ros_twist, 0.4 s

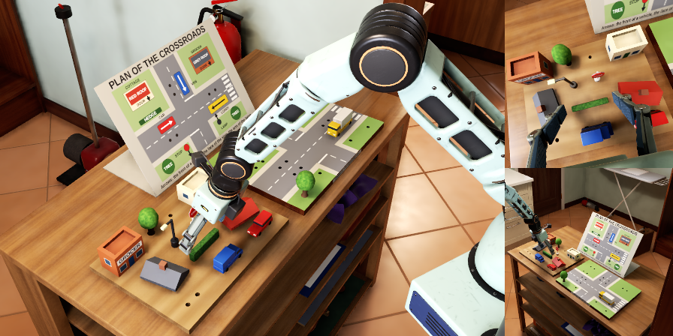R 486 377 74, 34 15 -93, 43 -90 1, 103. Camera -303 675 985, 66 -35 -66, -48 -88 -2

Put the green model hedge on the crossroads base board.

twist: {linear: {x: -0.002, y: 0.001, z: -0.013}, angular: {x: 0.00, y: 0.00, z: 0.00}}
gripper: {position: 0.103}
